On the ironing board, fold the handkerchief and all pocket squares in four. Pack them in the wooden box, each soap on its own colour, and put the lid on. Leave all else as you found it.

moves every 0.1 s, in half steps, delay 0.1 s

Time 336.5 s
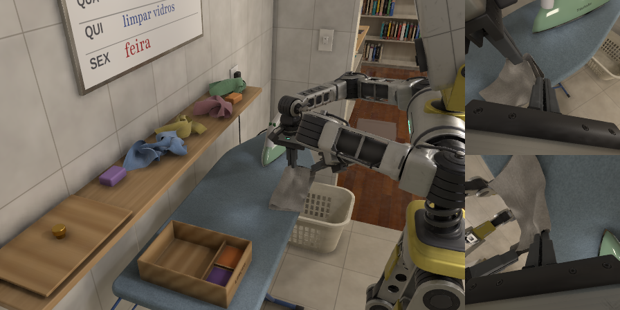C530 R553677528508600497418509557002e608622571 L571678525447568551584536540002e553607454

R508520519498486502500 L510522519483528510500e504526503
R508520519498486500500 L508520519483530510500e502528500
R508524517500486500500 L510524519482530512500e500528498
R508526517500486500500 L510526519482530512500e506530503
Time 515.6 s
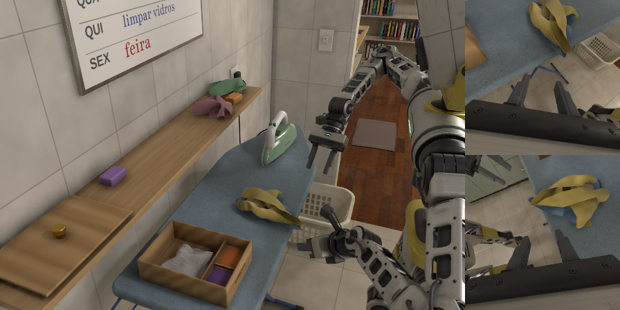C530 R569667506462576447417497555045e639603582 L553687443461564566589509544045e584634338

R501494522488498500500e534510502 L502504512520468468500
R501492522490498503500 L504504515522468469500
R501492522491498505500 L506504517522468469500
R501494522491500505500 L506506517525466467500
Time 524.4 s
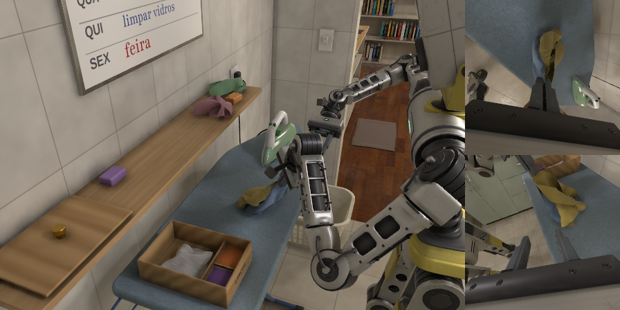C530 R570662526454553429416499554045e662609581 L538660480483585550475447581002e556660398

L489458505490534497500e451436504
L488458502490534497500e455434504
L488460502490534499500e459434507
L488460502490534501500e464434509
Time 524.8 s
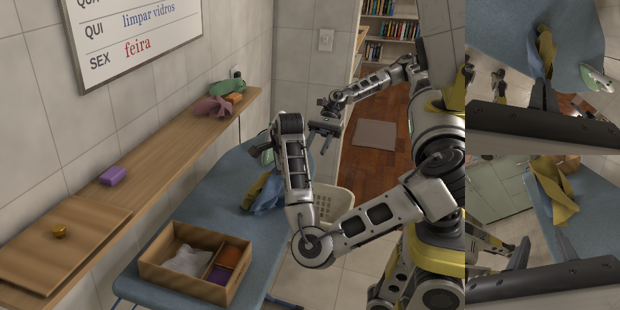C530 R570662526454553429416499554045e662609581 L535651481498589545496455589002e545646400

L488460502490534501500e470436510
L486460502492534501500e474436511
L488462502492534501500e478436511
L488464500492534503500e482438512
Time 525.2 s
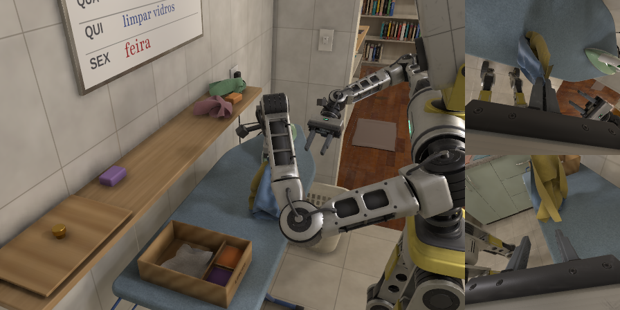C530 R570662526454553429416499554045e662609581 L532642482508592538520461590002e538632402

L490466501492534503500e486440514
L490466499492532503500e490444517
L492466497492532503500e492444511
L494468497493532505500e495446509
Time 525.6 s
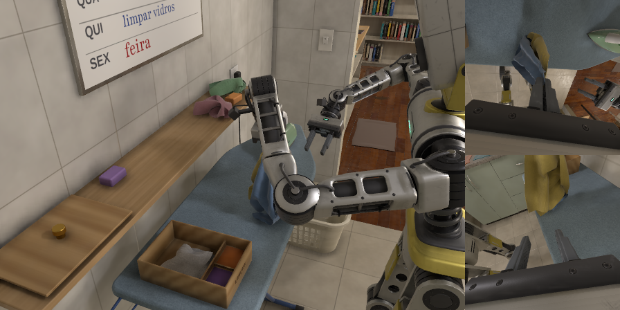C530 R570662526454553429416499554045e662609581 L530635482515595529543468584002e535619405

L496470497495532507500e497450510
Re500500500 L498470498496530512500e500450502
L499472496498530514500e501452496
L497472496500530514500e503454494
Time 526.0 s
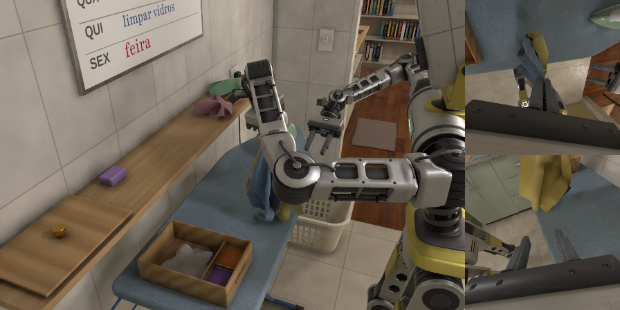C530 R570662526454553429416499554045e661609581 L529629481516596521561473574002e534607407

L497472496502530514500e503458492
L497472496504530517500e504460488
L497474496504530519500e504464488
L497476496502530518500e505470491
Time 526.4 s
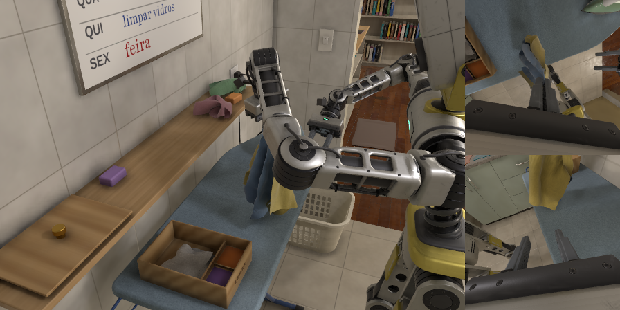C530 R570662526454553429416499554045e662609581 L528622480509598519581482556002e535598405

L496476497504530519500
L499476496504530519500
L499474494504530519500
L499476494504530519500
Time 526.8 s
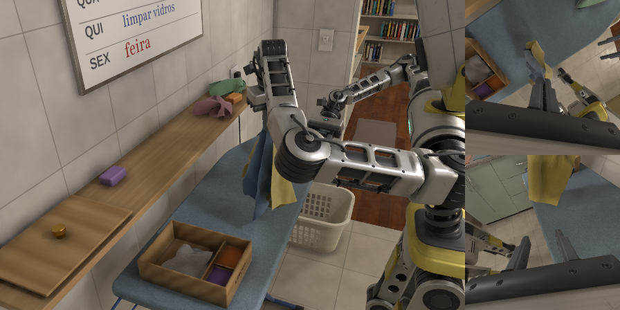C530 R570662526454553429416500554045e662609581 L527617480501598521592491538002e535593403

L499480496504528517500
L501484496504526515500
L501486496504520513500
L501490496503512508500
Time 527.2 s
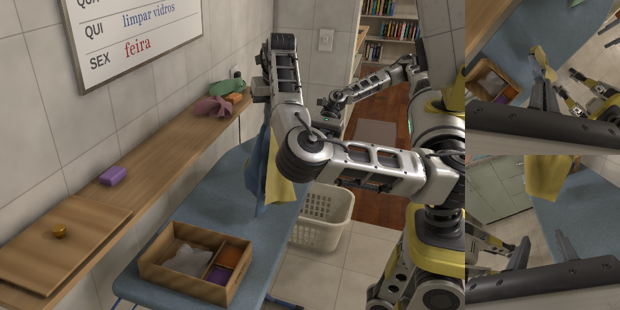C530 R570662526454553429416499554045e662609581 L527612478492597525599505514002e536592400

L500496498501506504500
hold
hold
hold
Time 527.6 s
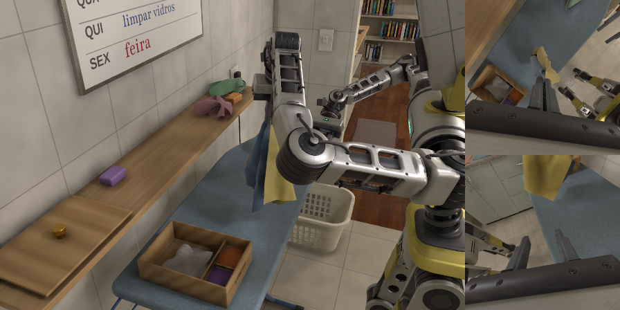C530 R570662526454553429416499554045e662609581 L527611478489596527599509508002e536591399

hold
hold
hold
hold
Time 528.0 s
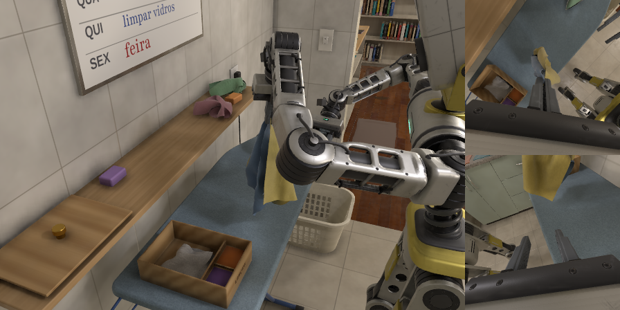C530 R570662526454553429416499554045e662609581 L527611478489596527599509508002e536592399

hold
hold
hold
L500498500
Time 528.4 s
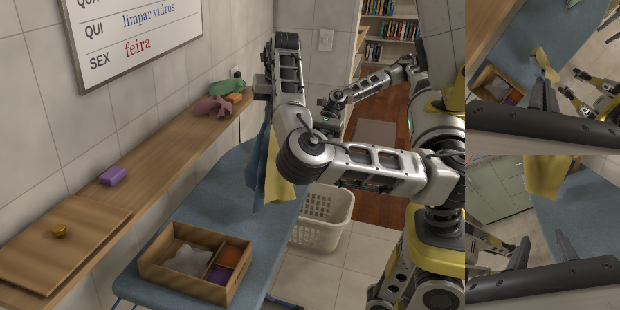C530 R570662526454553429416499554045e662609581 L527611478489596527599509508002e536592399

hold
hold
hold
hold
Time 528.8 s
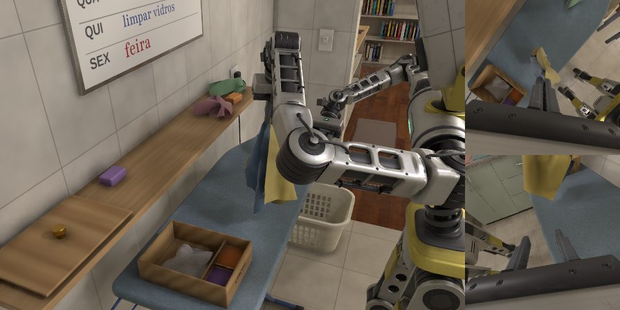C530 R570662526454553429416499554045e662609581 L527611478489596527599509508002e536591399

hold
hold
hold
hold
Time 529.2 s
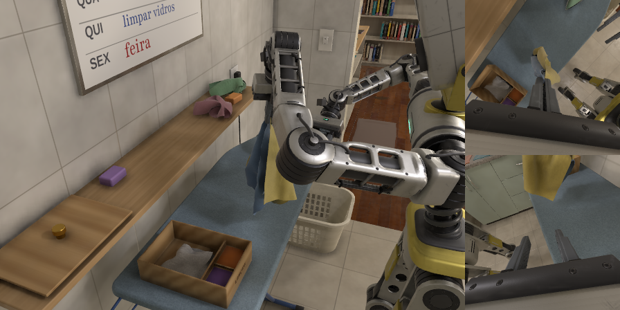C530 R570662526454553429416499554045e662609581 L527611478489596527599509508002e536591399

hold
hold
R494498497496500503500 L500496500500504502500
R489494494489500507500 L500492498499508504500
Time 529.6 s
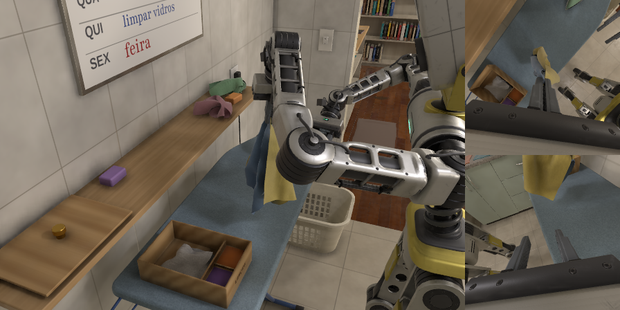C530 R570662526454553429416499554045e662609581 L527611478489596527599509508002e536591399

R483492492485500508500 L498484498499514508500
R477488489480500512500 L499480496499518510500
R472486486476500513500 L499478496498522512500
R470484484476500515500 L499476494498524514500
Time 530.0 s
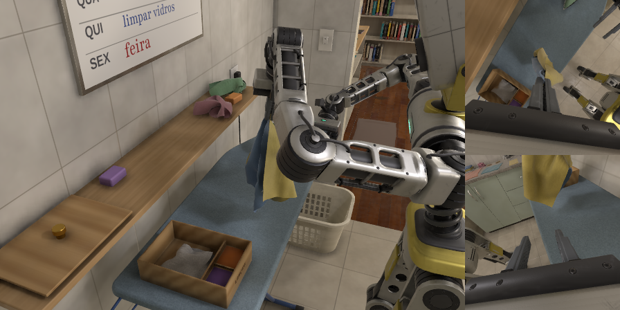C530 R566660525451542424416500554045e658610581 L527608477487595528599514499002e536590399

R470484484476500515500 L499476494498524514500
R470482484476500515500 L499476496498524514500
R470482482474502517500 L499476496498524512500e508478487
R470482482474502517500 L499476496498522512500e511470481
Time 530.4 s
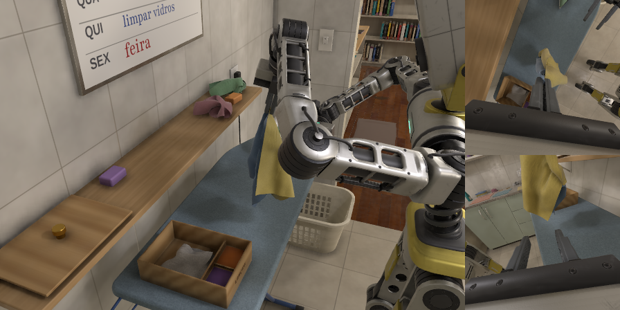C530 R560657521448522418416500554045e651612582 L527602476482594529595524480002e537588398

R470482480476500515500 L497476494500524514500e508478485
R468482480476500515500 L499478494498524514500
R469482478476500517500e456526494 L497478496498524514500
R471482476476502517500e457526492 L499478496498526514500
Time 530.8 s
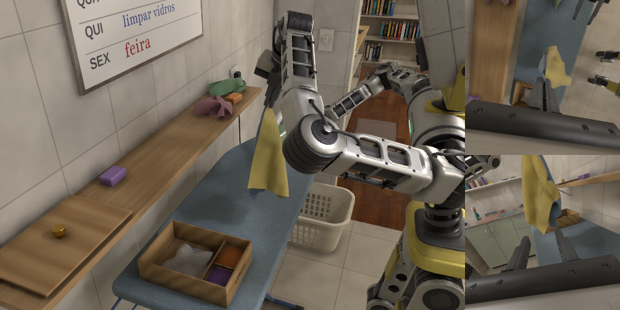C530 R553653517446500416416500554045e642617582 L527597475479592532587533464002e538583395

R471480474476502515500 L499478494498526514500
R469480474474500515500 L499478494498524514500
R471482476476500515500 L497480496498524514500
R475484477480500514500 L496484497498522514500
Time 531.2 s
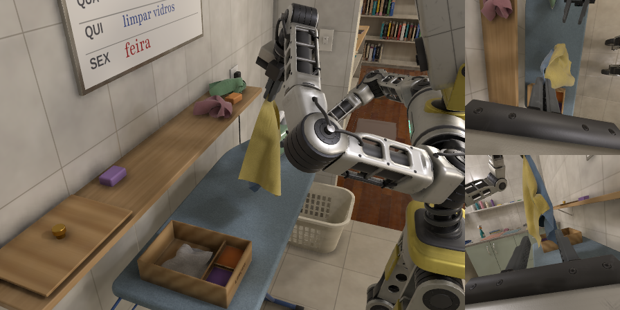C530 R546649512447477418416500554045e633624580 L526592474475590535575541448002e539582394

R480488481485500510500 L498486498499516510500
R486490486489500507500 L500490498499512506500
R493496493494500503500 L500494498499506504500
hold
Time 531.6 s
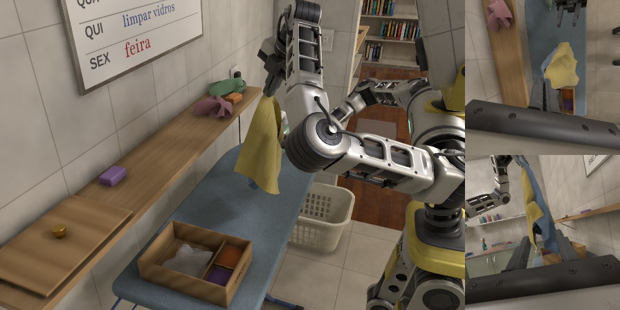C530 R541646508450463422416500554045e626630577 L526590473473589537564545438002e539582393

hold
hold
hold
hold
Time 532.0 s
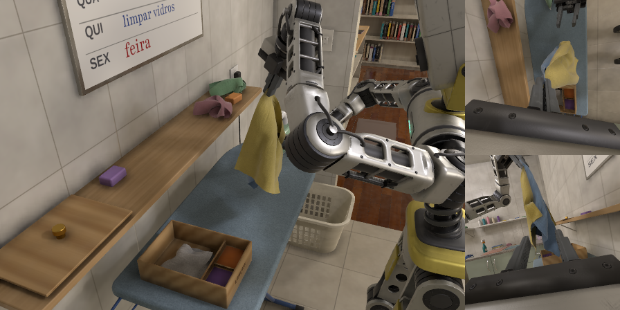C530 R541646507450462422416500554045e626631576 L526589473473589538563546437002e539581393

hold
hold
hold
hold
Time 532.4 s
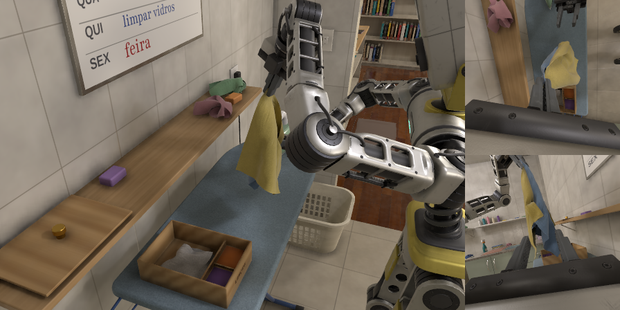C530 R541646507450462422416500554045e626631576 L526589473473589538563546437002e539581393

hold
hold
hold
hold
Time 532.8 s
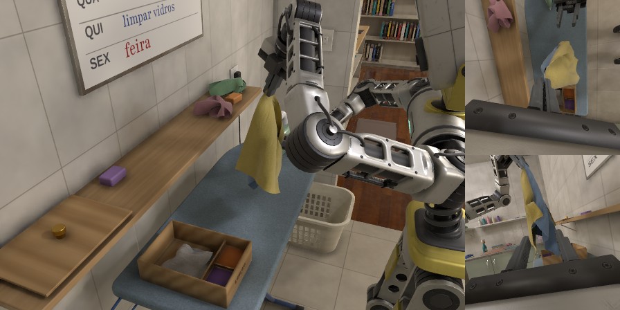C530 R541646507450462422416500554045e626631576 L526589473473589538563546437002e539581393

hold
hold
hold
hold
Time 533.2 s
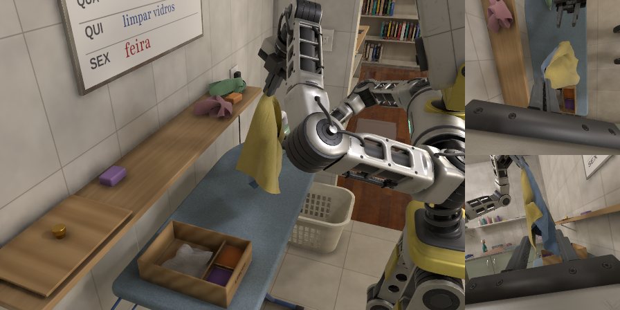C530 R541646507450462422416500554045e626631576 L526589473473589538563546437002e539581393

hold
hold
hold
R502496502502500498500 L500504502501496496500
R502490502504500497500 L502506502501490494500
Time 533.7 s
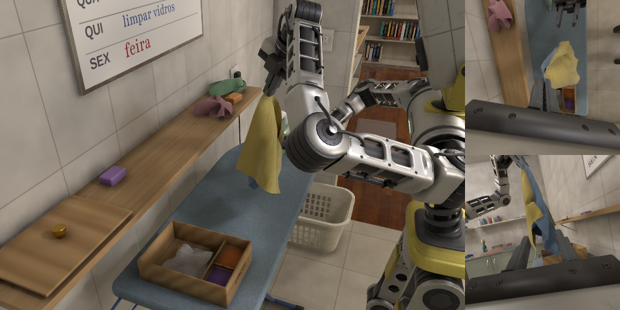C530 R541646507450462422416500554045e626631576 L526589473473589538563546438002e539581393

R502484502506502497500 L502508502503486490500
R504480503509502495500 L502510502504480488500
R503476504511502493500 L500514502504476486500
R504474503511502493500 L501516504504476484500
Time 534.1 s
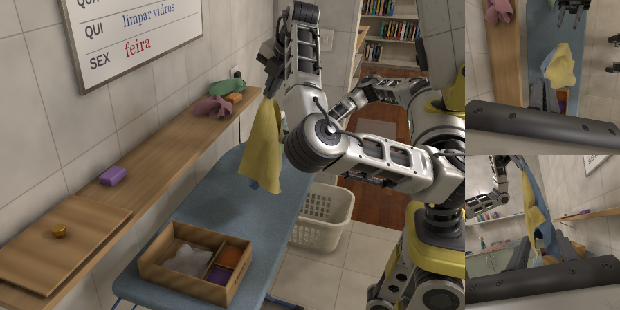C530 R542642508448469421417500555045e629627578 L526591474475590536574542447002e539582394

R502476500511502493500 L501516504504476484500
R502476500511502491500 L501514504504474484500
R504474501511500491500 L503514504504474484500
R504474499511500493500 L503514504504474484500
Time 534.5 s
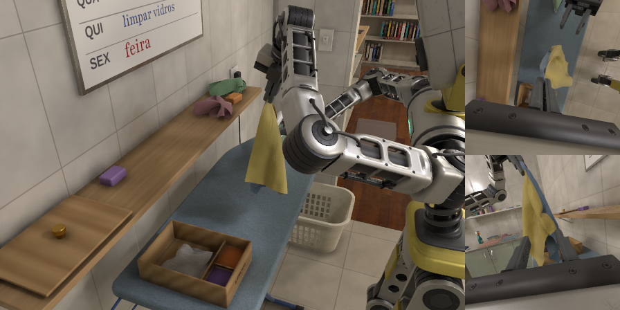C530 R542636508445479419417500556045e633621580 L526595475479592534587533464002e538583395

R502474498511502493500 L501512504504474486500e500498500
R502474498511502493500 L501512504504474486500
R504474497509502493500 L503512504504474486500
R503474494509502493500 L503514506504474486500
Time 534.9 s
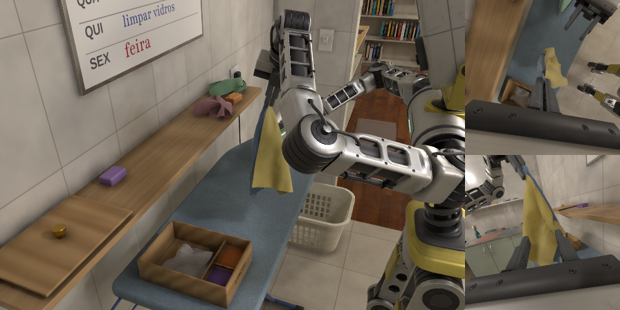C530 R543631508443488419418500557045e636615582 L527598476482593533596524483002e538583395

R501474492509502495500 L501514506504474486500
R501474490509502495500 L501512504502474486500
R502474488509502493500 L501512504502474486500
R502472486509502493500 L503512506502474486500
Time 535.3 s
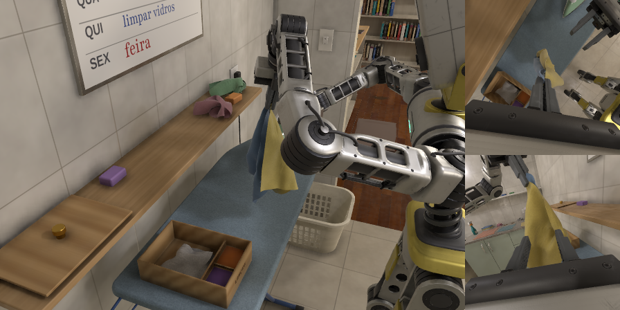C530 R544625506441496419419500559045e638611582 L527600477486594532599514503002e538584397

R500472484509504495500 L503512506502472486500
R500474482509504495500 L501512506502472488500
R500476482507502495500 L501510504502476488500
R500478484507502495500 L501508504502478488500
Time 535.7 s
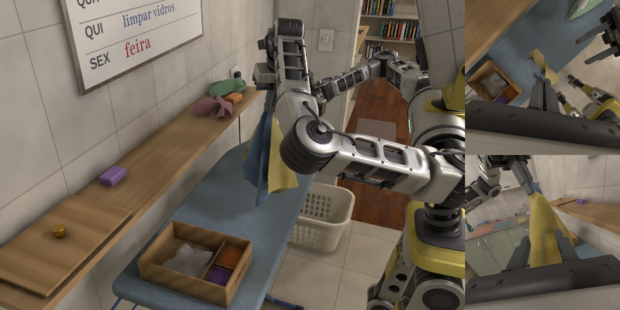C530 R544619502439504421421500561045e638606582 L528603478489595530597504524002e537585398

R500482486507502495500 L501508504501482490500
R501488490 L501506504501488494500
R501494494 L502502502
L502500500502498500500
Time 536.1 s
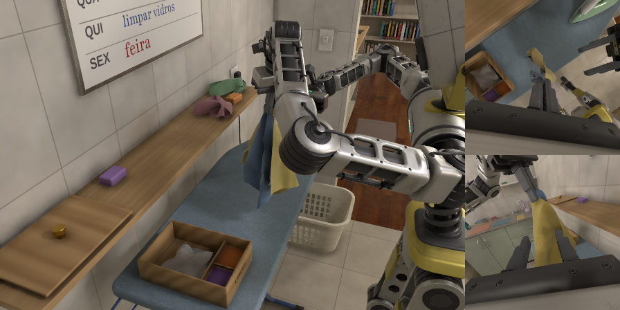C530 R544616500439509421421500561045e637601582 L528605479491595530594498535002e537586399

L500500500
L500500500500500500500
hold
hold
